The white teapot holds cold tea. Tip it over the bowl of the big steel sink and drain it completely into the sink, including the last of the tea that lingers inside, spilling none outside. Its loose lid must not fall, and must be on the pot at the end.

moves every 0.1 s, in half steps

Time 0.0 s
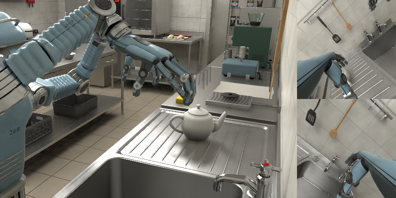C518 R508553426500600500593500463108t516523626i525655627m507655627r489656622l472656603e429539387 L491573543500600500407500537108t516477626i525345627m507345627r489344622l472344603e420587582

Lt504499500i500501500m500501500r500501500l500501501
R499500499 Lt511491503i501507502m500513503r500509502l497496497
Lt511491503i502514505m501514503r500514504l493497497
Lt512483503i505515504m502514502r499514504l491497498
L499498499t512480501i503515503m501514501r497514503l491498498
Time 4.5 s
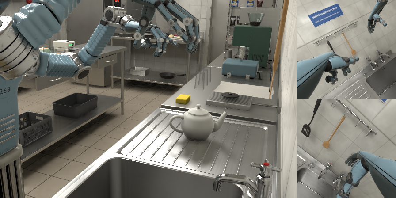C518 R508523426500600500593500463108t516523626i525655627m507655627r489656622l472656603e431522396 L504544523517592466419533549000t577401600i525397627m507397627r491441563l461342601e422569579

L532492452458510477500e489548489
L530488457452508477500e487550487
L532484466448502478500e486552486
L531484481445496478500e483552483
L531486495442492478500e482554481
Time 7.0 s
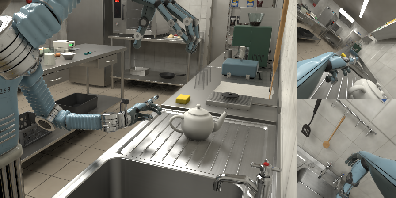C518 R508523426500600500593500463108t516523626i525655627m507655627r489656622l472656603e431522396 L510613560599516498498500400000t577401600i525397627m507397627r491441563l461342601e398617550

L492510500
L497502500
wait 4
L500498500
hold
hold
Ll512503502
Ll507495494
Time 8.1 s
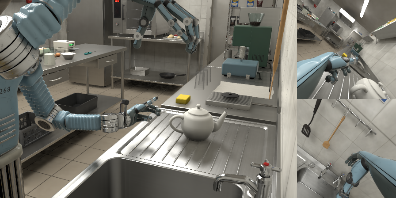C518 R508523426500600500593500463108t516523626i525655627m507655627r489656622l472656603e431522396 L510614560598517499499500400000t577401600i525397627m507397627r491441563l468344603e397617549

Ll501495495
Ll498503503
Ll499507507
Ll498504504
hold
Ll497499499
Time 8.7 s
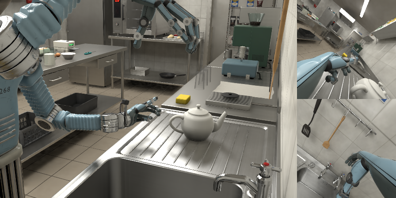C518 R508523426500600500593500463108t516523626i525655627m507655627r489656622l472656603e431522396 L510614560598517499499500400000t577401600i525397627m507397627r491441563l464344603e397617549

Ll497499499
Ll497499499
Ll498501501
Ll499501501
L501502499l499500500
L514516497500500497500l499498499
L527530496499500493500
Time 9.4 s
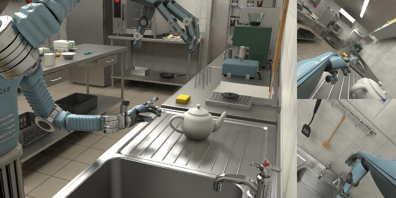C518 R508523426500600500593500463108t516523626i525655627m507655627r489656622l472656603e431522396 L511615560599516499499500400000t577401600i525397627m507397627r491441563l461344603e398617549

L537528498500500494500l501500500
L542518498l502504503
L541510496
L538506493
L535504491l501503502
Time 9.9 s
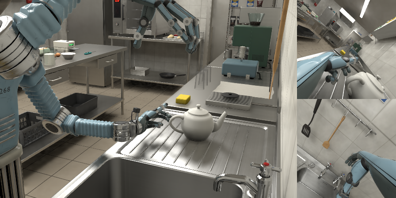C518 R508523426500600500593500463108t516523626i525655627m507655627r489656622l472656603e431522396 L522620559599514499499500400000t577401600i525397627m507397627r491441563l462347605e408618544

L534504486l501503502
L533506482l501503502
L531504481l501503502e534496486
L519502488
L506500497l500502501
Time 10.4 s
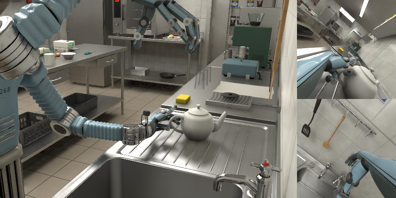C518 R508523426500600500593500463108t516523626i525655627m507655627r489656622l472656603e431522396 L531622555599514499499500400000t577401600i525397627m507397627r491441563l464352608e416617540

hold
Ll500501500
Lt498510508i500509499m499510498l501502501
Li499512496m499512495l501502501
Lt497508507i498512496m499512495l501503501
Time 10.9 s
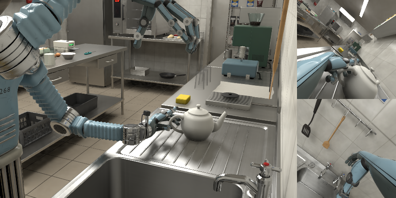C518 R508523426500600500593500463108t516523626i525655627m507655627r489656622l472656603e431522396 L531622555599514499499500400000t575408606i524404626m506405625r491441563l465355609e416617540

Lt494503505i498512495m499511494
Lt494501504i498511494m500511493l500502500
Lt493501504i498511494m500510493l501503501
Lt493501504i499510494m501510493l502504501
Lt493501503i499510493m500509492l502504501
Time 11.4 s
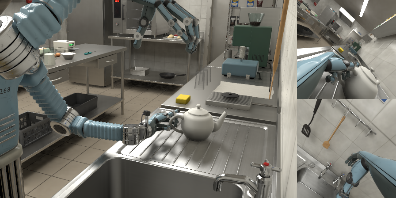C518 R508523426500600500593500463108t516523626i525655627m507655627r489656622l472656603e431522396 L531622555599514499499500400000t566412613i521422617m505422614r491441563l465360611e416617540

Lt493501503i499509493m500509492l502504501
Lt493500503i500509492m500508491l501504501
Lt493500503i499508492m500507491l501504501
Lt493500503i499508492m500507491l501504500
Lt493500503i497507492m499506491r500501500l501503500
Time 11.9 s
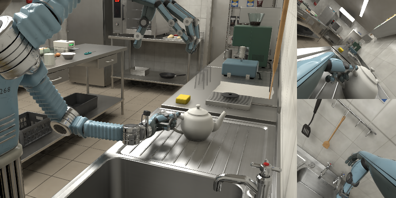C518 R508523426500600500593500463108t516523626i525655627m507655627r489656622l472656603e431522396 L531622555599514499499500400000t555413618i520435605m506435601r491441562l468367612e416617540

Lt492499502i497507491m499506491l501503500
Lt492497501i497507491m499506491r499501502l501504500
Lm499505491l501504500
Lr500500504l501504500
Lm500502494r501499504l501504500
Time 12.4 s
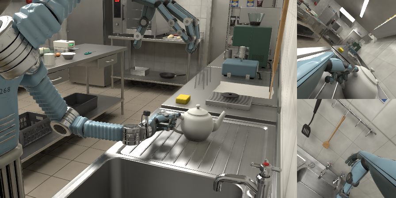C518 R508523426500600500593500463108t516523626i525655627m507655627r489656622l472656603e431522396 L531622555599513499499500400000t554416620i519436602m504440595r490443562l469373612e416617540

L499498499
hold
hold
L499496499501500499500
L499494499501500496500
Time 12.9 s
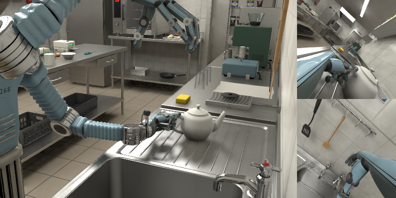C518 R508523426500600500593500463108t516523626i525655627m507655627r489656622l472656603e431522396 L531621555599513499499500400000t554415620i519436602m505440595r490443562l470376612e416617540

L499490499500502492500
L499484499500502486500r500499501l501503499
L497476500502500479500r500499502
L497468500502500476500r500500504l501503499
L499458499500500477500t494493499r500500507l500504499
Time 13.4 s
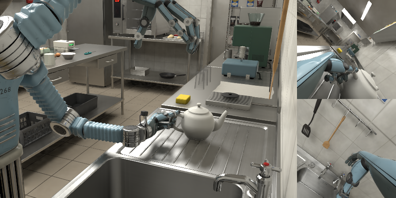C518 R508523426500600500593500463108t516523626i525655627m507655627r489656622l472656603e431522396 L531618555600501499499500400000t553417621i518437602m505441593r490441559l471379611e416618540

L499452501499500479500m500500497r500499508
L499452499500500483500r500499508l501504499
L499454499
L499462499
L497472500
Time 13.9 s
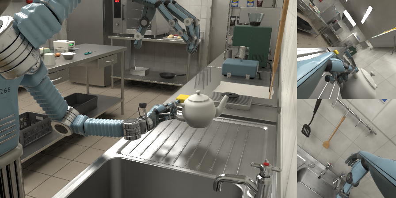C518 R508523426500600500593500463108t516523626i525655627m507655627r489656622l472656603e431522396 L531607555600494499499500400000t553417621i518437602m505440593r490440561l472384610e417617540

L497482500
L499486499
hold
L499494499500500492500
hold
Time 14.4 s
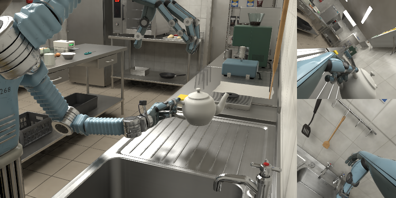C518 R508523426500600500593500463108t516523626i525655627m507655627r489656622l472656603e431522396 L531605555600493499499500400000t553417621i518437603m505440593r490440561l472384610e417617541

L496494499500500492500
hold
hold
hold
hold
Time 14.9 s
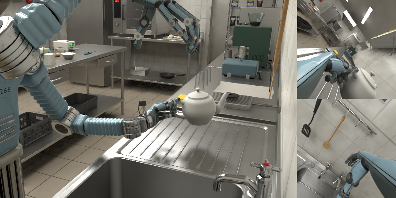C518 R508523427500600500593500463108t516523626i525655627m507655627r489656622l472656603e431522396 L531605555600492499499500400000t553417621i518437603m505440593r490440561l472384610e417617541

hold
hold
hold
R499502501t500507501i500489500m500489500r500489500l501495503 L497492497502502493500
R499506504t500509502i500488500m500488500r500488500l500491503 L497490494502506493500e494494514
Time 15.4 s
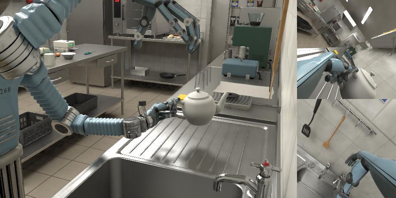C518 R508523427500600500593500463108t516524627i525652628m507652627r489653623l472654604e431522396 L531605555600491498498500400000t553417621i518437603m505440593r490440561l472384610e417617541

R500512508t500511500i500488500m500488500r500488500l500489502 L497488491500512494500
R500516514500498500500t500510500i500488500m500488500r500488500l500488500 L496488490500516494500
R501520518t500511500i500488500m500488500r500488500l500489499 L496486484500520494500
R504524521500498500500i500488500m500488500r500488500l500489499 L495482480501526496500
R504530527500496500500i500488500m500488500r500488500l500489500 L495482474501530496500
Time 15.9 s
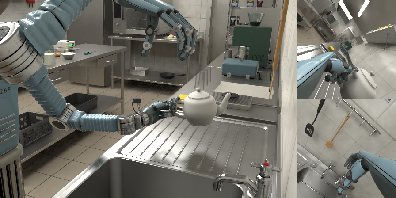C518 R510528431500600500593500464075t516539629i525631627m506631627r489631622l473634606e433525398 L531602550598492481481500402000t553417621i518437603m505440593r490440561l472384610e412615548

R505534531t500505499i500495500m500495500r500495500l500495500 L495482472500534494500
R505536528499498501500t500507500i500495500m500495500r500496500l500496500 L496480470500536494500
R507534527499496501500t500511500i500498500r500498500 L496480467500536494500
R505532526t500511500 L496482467500536494500
R504532524500498500500t500503500i500496500m500498500l500499500 L496482465500536494500
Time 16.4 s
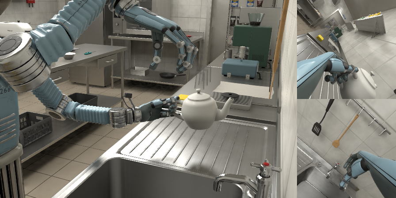C518 R512538439499600499594501467054t516552628i525623627m506622627r489624622l473626606e435531402 L530599540586492450450501413000t553417621i518437603m505440593r490440561l472384610e405608560

R504528524499496499500t500503500i500499500m500499500 L496484465501536496500
R504526524t500505500i500497500m500498500 L496484462499536496500
R504528521500498500500t500512500i499494500m500496500 L498484460499536496500e495474527
R504528518499496501500t500501500i500502500m500501500 L498484460499536496500e498478521
R503524520 L499486459497536497500e498488510
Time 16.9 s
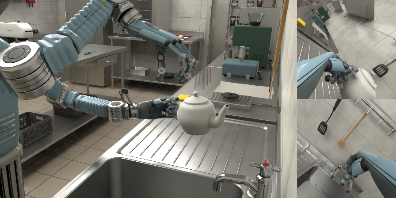C518 R514547446498600497595501470041t516561628i524618627m506619627r489623622l473626606e437535405 L529597528564494423423502436000t553417621i518437603m505440593r490440561l472384610e404599570

R501522518500498500500 L499486456497536497500e501498501
R501522516500496500500 L498486455497534497500e504508493
R503522514e500500503 L499488453497534497500e506516486
R503520514500498500500e499492501 L501488449497536497500e510522479
R501516513497496500500e499496501 L501490449496534499500e516524473
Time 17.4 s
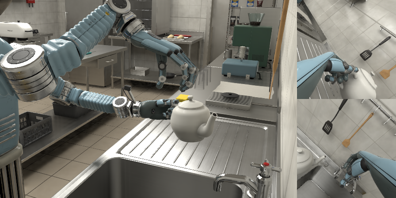C518 R515553451498600497596501472049t516556628i525622627m506622627r489623622l473626606e437537406 L527595514535495406406503465000t553417621i518437603m505440593r490440561l472384610e407597570

R501516513e500498503 L501492443497536500500e523530469
R500516511500498500500e500498500 L501486429496544501500e551468504
R498514510500496500500e499496499 L500492405499558504500e589410531
R500516508e499498499 L497518388504568510500e617370537
R503512506500498500500 L496514398503564509500e627346522
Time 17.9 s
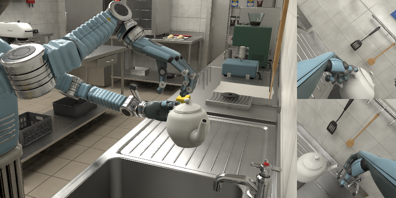C518 R516558454498600495597501475049t516556628i525622627m506622627r489623622l473626606e437536407 L526594498504496400400503496000t553416621i518437603m505440594r490440562l472384610e421585573

R501512501500496500500 L498498435499542504500e603380491
R497508506500496500500 L501490446497534500500e580426473
R497508508499496501500 L501492443497532500500r501503502l500503499e564466463
R500508506 L501496443497530503500r502504501e551488461
R499506501500498500500 L499494448497526503500r502505500l500503498e544498462
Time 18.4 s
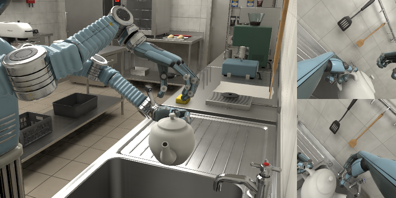C518 R517561456497600494598501478049t516556628i525622627m506622627r489623622l473626606e437537407 L525595481468498405405501531000t552415620i518438603m505442592r490441560l472387609e443567566

R496502499 L499494456496520501500l501503498e534502467
L500494466494516503500l501503498e526502472
L500494477494510503500r499502504l501503499e496544484
R497500500 L497496486496506501500e475578491
Lr499500506e469578491
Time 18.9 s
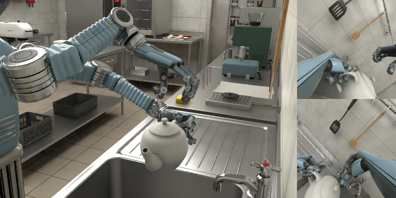C518 R517562455498600494598501479049t516556628i525622627m506622627r489623622l473626606e437538407 L524595473455499411411501545000t549410619i518439602m505444592r490442559l473391607e447574560

L500494500t497500501r500500508e472568488
R499498499 L500494500493498507500t497501501r500499508e475562486
L499494499491498508500t496500501r501499508e450652412
Lt495501501r502499508e459628417
L499492499491500506500r502499508e463620419
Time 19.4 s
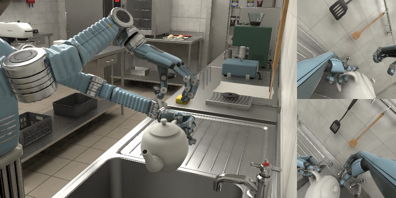C518 R517562455498600494598501479049t516556628i525622627m506622627r489623622l473626606e437538407 L524595473456498410410500544000t548409619i518439603m505442593r490440560l473391607e442585558

L499494499e463620419
Le463620419
Le463620419
R494498500 L499494499493500507500e463620419
Le463620419
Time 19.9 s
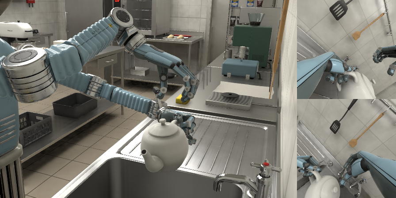C518 R516562455498600494598501479049t516556628i525622627m506622627r489623622l473626606e437538407 L524595473456497410410500544000t547408619i518438603m505442593r491440561l473391607e442585558

R496498499 Le463620419
Le463620419
Le463620419
L499496499491500508500e463620419
Le463620419
